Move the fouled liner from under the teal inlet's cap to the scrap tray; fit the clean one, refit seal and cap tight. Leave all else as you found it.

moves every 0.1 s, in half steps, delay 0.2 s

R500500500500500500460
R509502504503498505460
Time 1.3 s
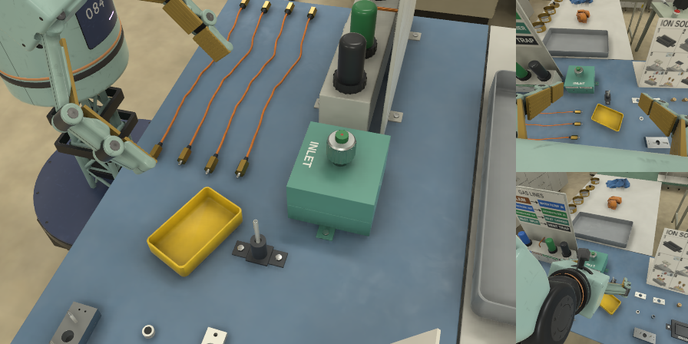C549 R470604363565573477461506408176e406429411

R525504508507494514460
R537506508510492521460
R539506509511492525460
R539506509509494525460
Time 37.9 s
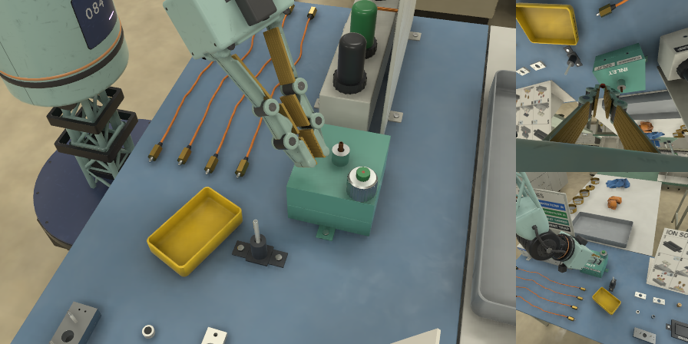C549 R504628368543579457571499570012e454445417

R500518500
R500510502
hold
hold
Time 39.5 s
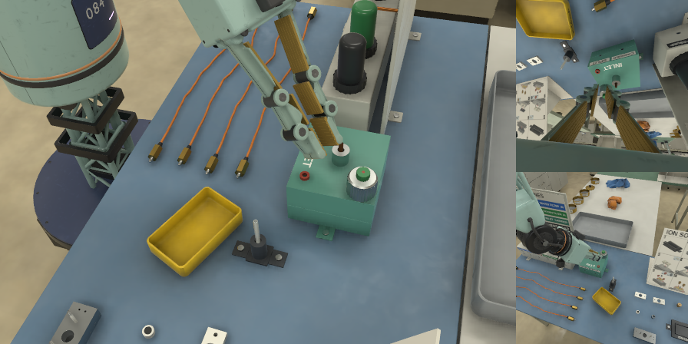C549 R509624371543580458569501572020e455442422

R520524511500496498500
R505526503
R500526500
hold
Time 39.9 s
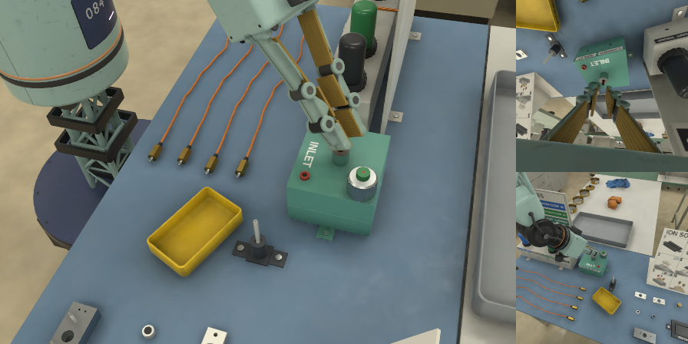C549 R516627375545580460566500575020e460443425

R498504500
R500500500
R500502500500500500480
R500500500
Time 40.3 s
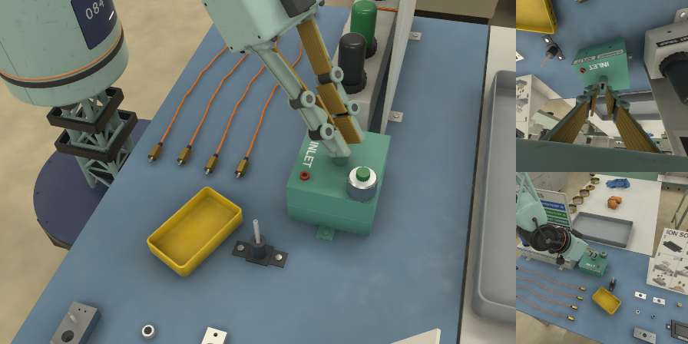C549 R516630375546580460566500575020e461446422

hold
R500500500
hold
hold
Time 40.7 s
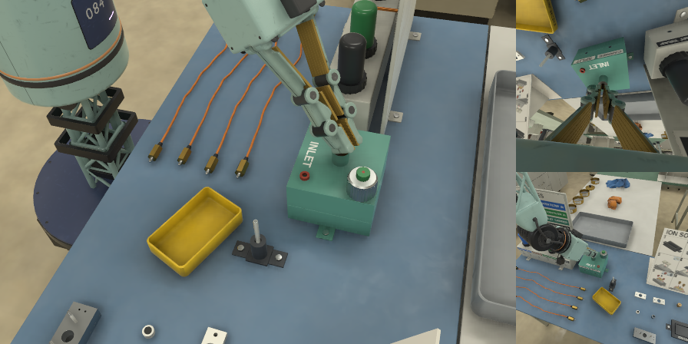C549 R516630375546580460566500575006e462446422

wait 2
R500486500
R500468500
R500450500
R500440500
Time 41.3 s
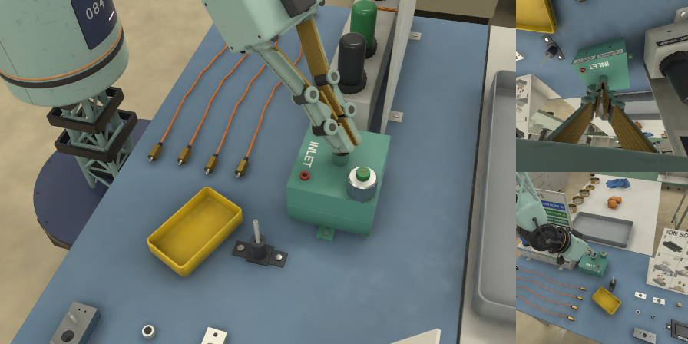C549 R516629375546579460566500575004e461446423

R500434500
R498434500498498502500
R486448497494494507500
R473466494490486510500
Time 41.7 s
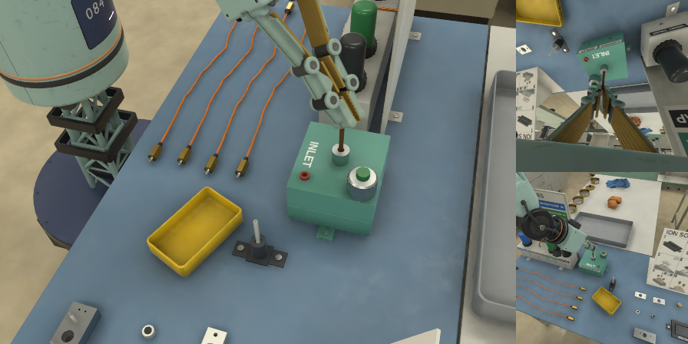C549 R516618375546580460566500575005e452436430

R459494489481476518500
R454520487476470525500
R453530489475468529500
R453530489474468531500
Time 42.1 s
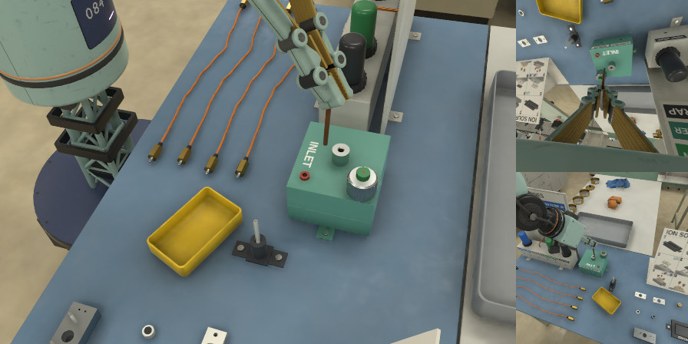C549 R511608374544580459559509580005e445430434

R455528492476468533500
R459526491476466535500
R461524491475466537500
R461526491475466537500
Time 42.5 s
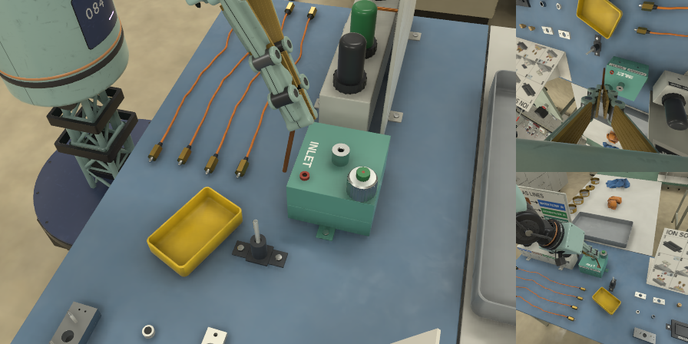C549 R500615371538580454528537588004e447432430

R461526493477466538500
R459524491479466540500
R459526491480466541500
R459526491480464543500
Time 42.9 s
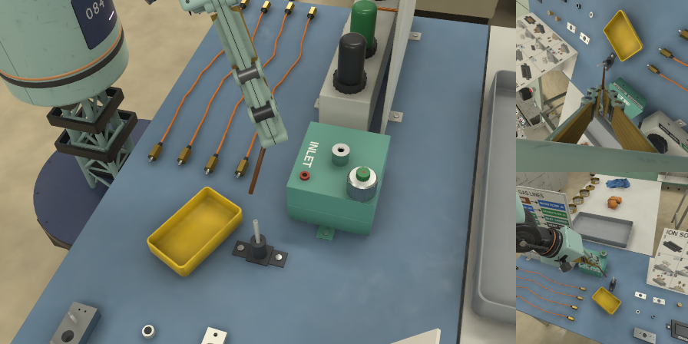C549 R491620369530581449491556583004e450436428

R457526490482464543500
R457528492483466545500
R453530491485466546500
R451534489487468546500
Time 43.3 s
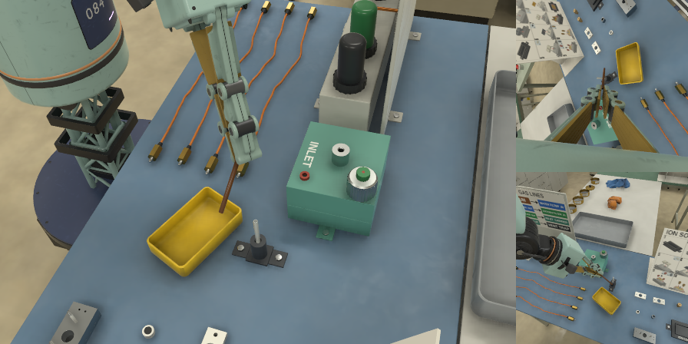C549 R482625367521581445451557566004e454440424

R453538489490472543500
R463544492494480536500
R477544495499490522500
R490538500502498511500
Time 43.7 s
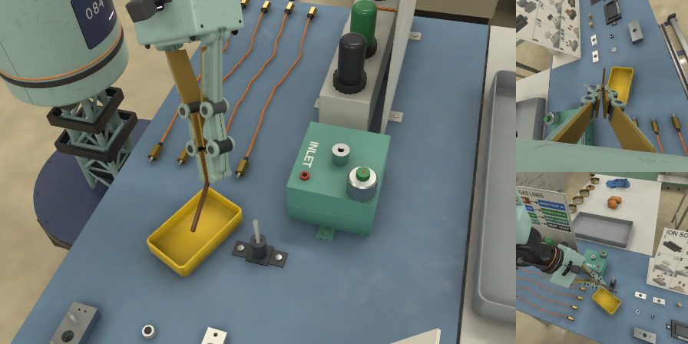C549 R473631365511581442423544547004e459447419

R496522501
hold
hold
hold
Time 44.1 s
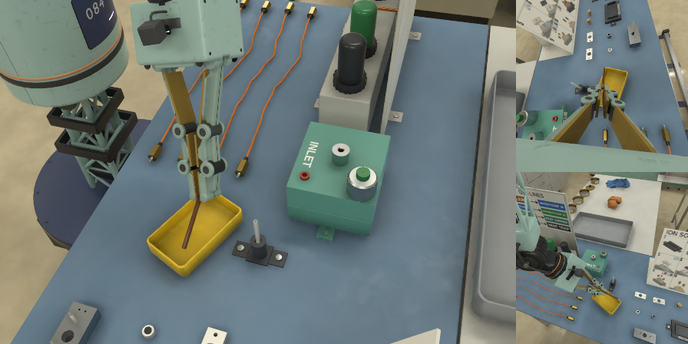C549 R469640364503581442415533541004e464454415

R500520500502500502500
R500538500503500503500
R502542498503500503500
R500532500502500502500
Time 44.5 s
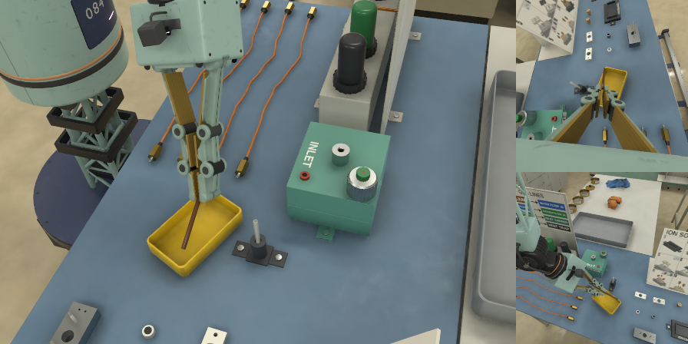C549 R469641364503582442414532541004e465455414

R500526500502500502500
R500520500
R500510502
hold
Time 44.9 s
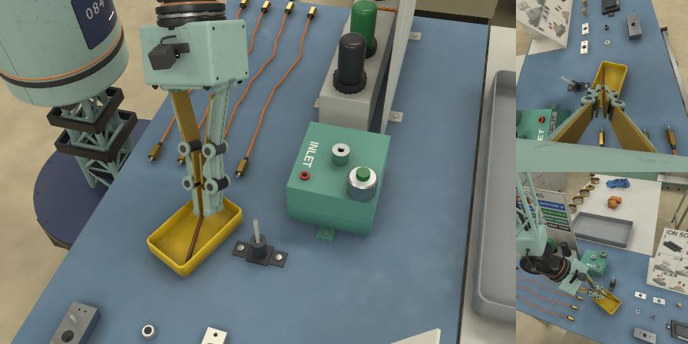C549 R469649364501582443414529541004e470462411

hold
hold
R500500500502500500510
hold
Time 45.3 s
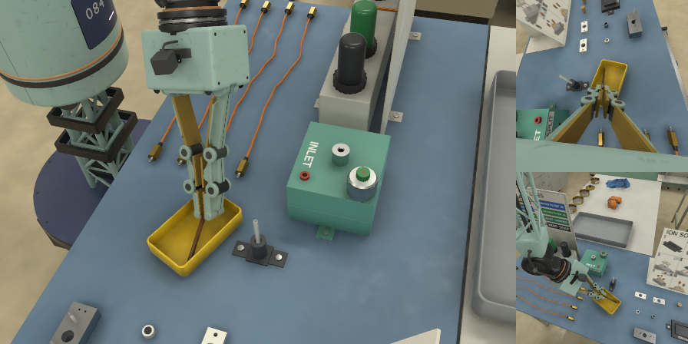C549 R469651364501583444414529542004e471463410

R500500500500500500500
hold
hold
hold
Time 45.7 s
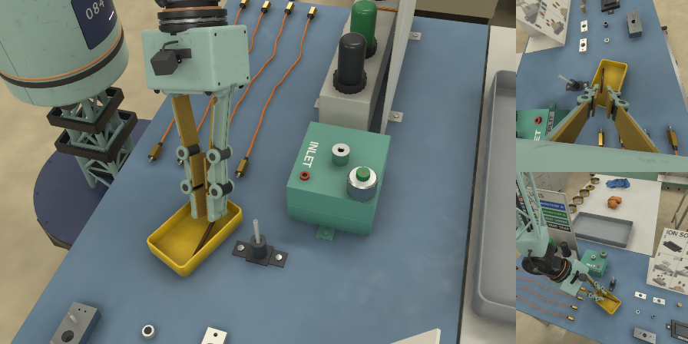C549 R469651364500583444414529542016e470463410

R500488500
R500468500497500497500
R500442500495500495500
R500420498494500492500
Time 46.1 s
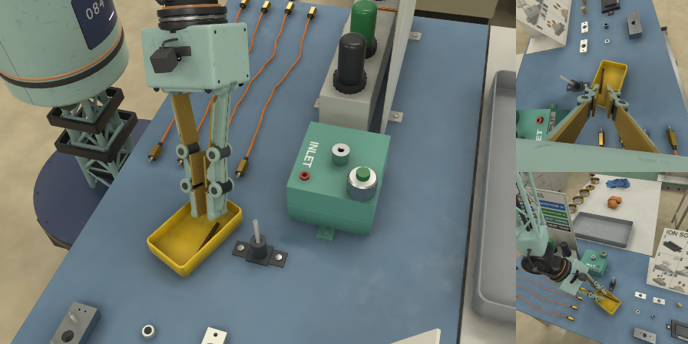C549 R469649364501583444414529542016e470462411

R505414495494504488500
R513426487494510482500
R519450482498522473508
R518474484503534462500
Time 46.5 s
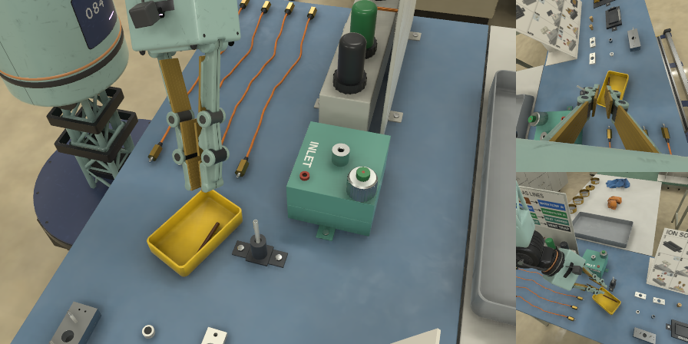C549 R470632364506580440417538542016e461448418

R516488485506540456500
R515496487508540457500
R513496489510538457500
R513496489512538458500
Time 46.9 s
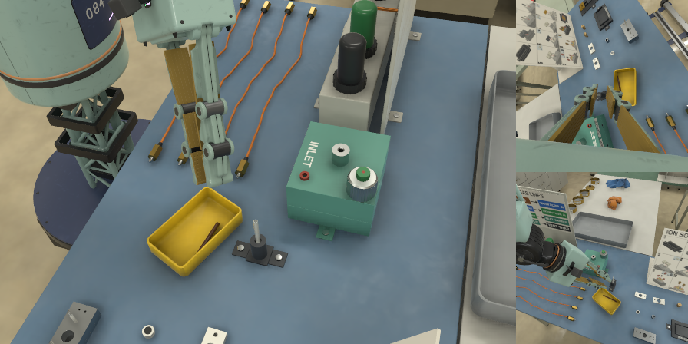C549 R474627360513579440445556562024e454443420

R513498487514540458500
R513498487516540458500
R513500487516540458500
R513498487516538458500
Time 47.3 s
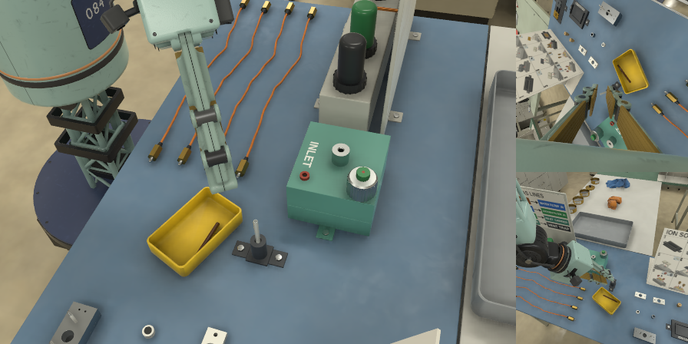C549 R476626358518579442481561577024e451442418

R517500488517538461500
R513498487519538461500
R515500487519538461500
R516500485519540461500
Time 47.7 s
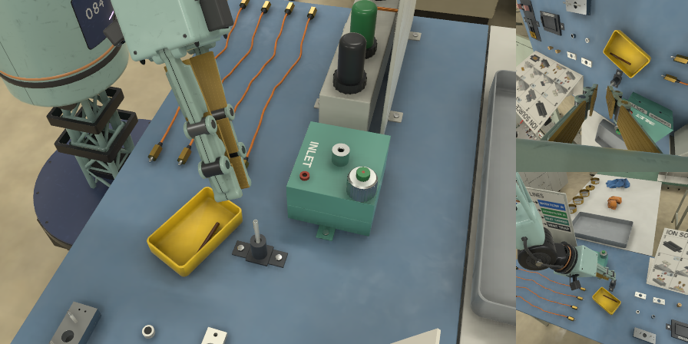C549 R480626355526580445529548583024e447442415

R516500485521540464500
R516500485521538464500
R515502487520536466500
R515508487519532470500
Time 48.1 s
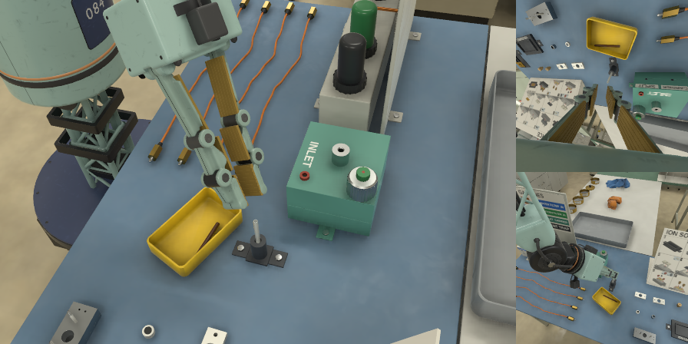C549 R483626351531580448564522573024e444442412

R511516488515522479500
R508528492
R505526495
R502512498
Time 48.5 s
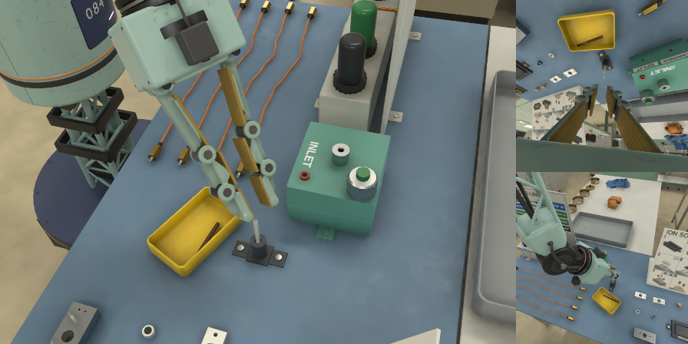C549 R486629349535580451581500559024e443444408

hold
hold
hold
R500516502
R500530502
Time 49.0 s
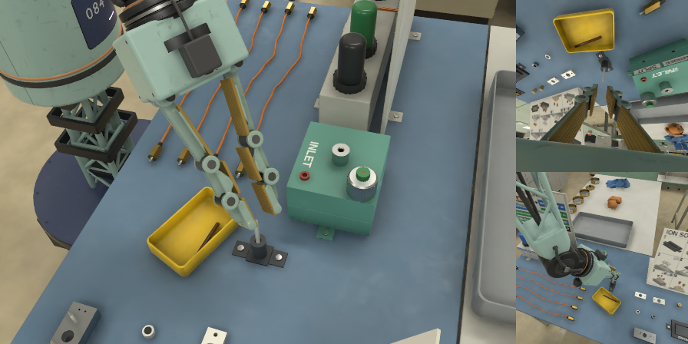C549 R487631348536580451580500560024e445447405

R500530500
R498520500
hold
hold
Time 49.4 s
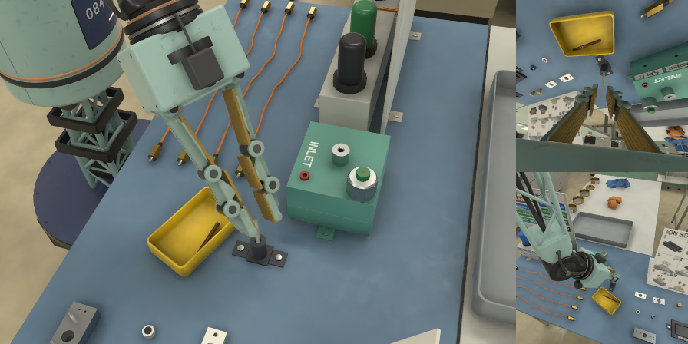C549 R487635349536580451580500560024e447451402

R500498502
R500500500500500500476
hold
R500500500
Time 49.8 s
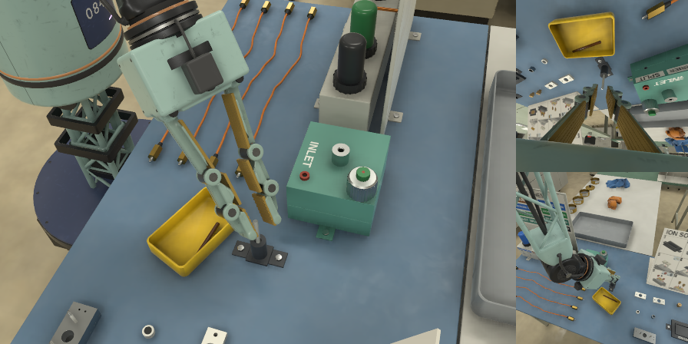C549 R487637349536580451580500560024e448453401

hold
hold
hold
hold
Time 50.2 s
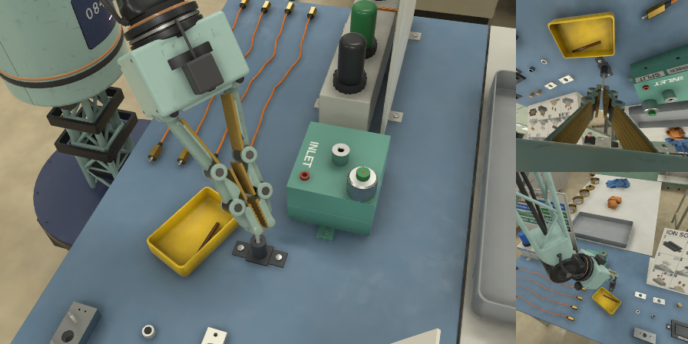C549 R487637349536580451580500560005e448453401

hold
R500480500
R500460500
R500450502
R500448500
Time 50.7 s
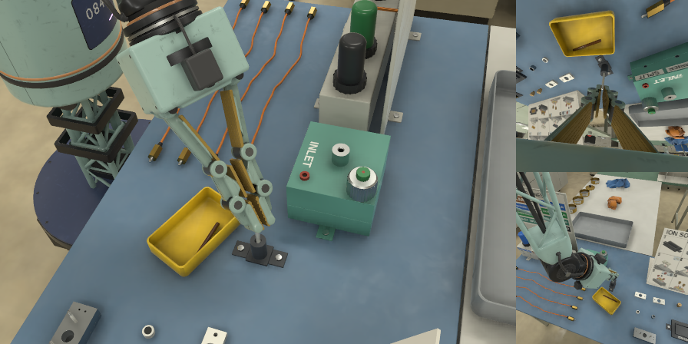C549 R487634349536579451580500560004e447451402

R500438500
R504426501
R516422512
R529424525500498500500
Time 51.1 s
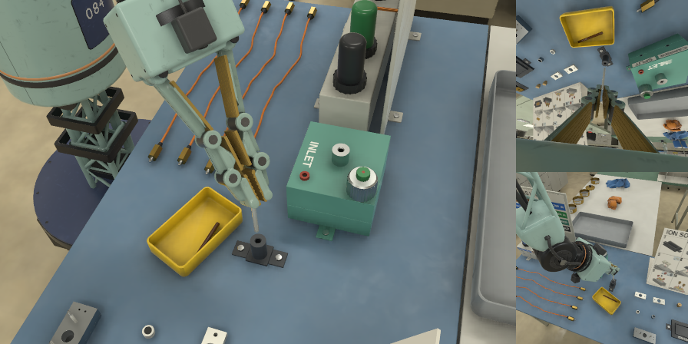C549 R487621349536579451580500560004e441441411

R550446542500492500500
R567474556500484500500
R576494562500480500500
R574498564500480498500
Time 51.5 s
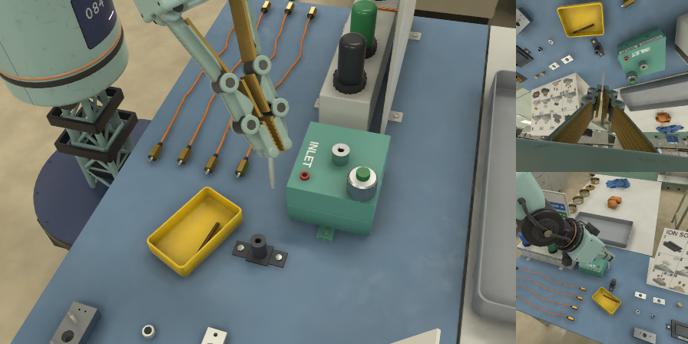C549 R495607356537580453578501563004e436430426

R568500561500482498500
R562502553503486497500
R546510539503490497500
R529518525500492498500
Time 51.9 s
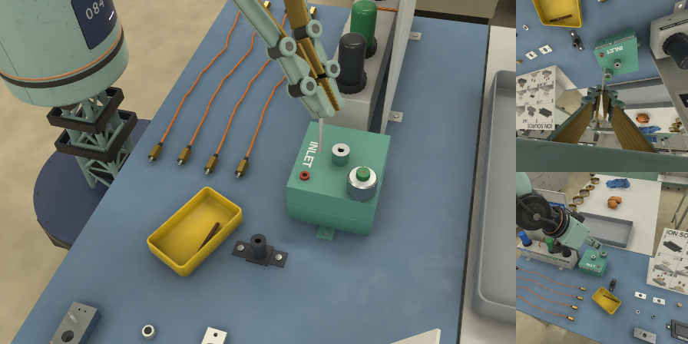C549 R510607370542580457569502572004e443429434

R516526512
R505526503
R500516500
R500504500
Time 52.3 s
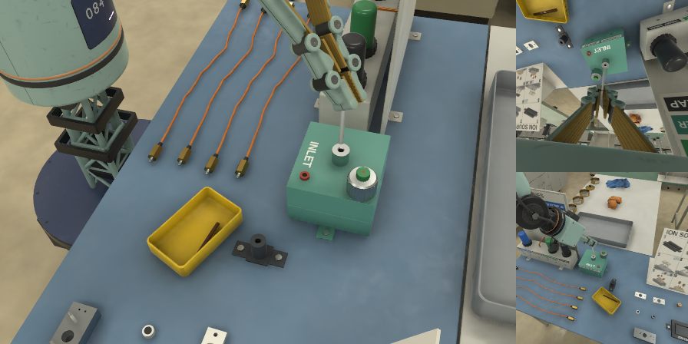C549 R516611375545580459566501575004e449432435

hold
hold
R500502500
R500506500
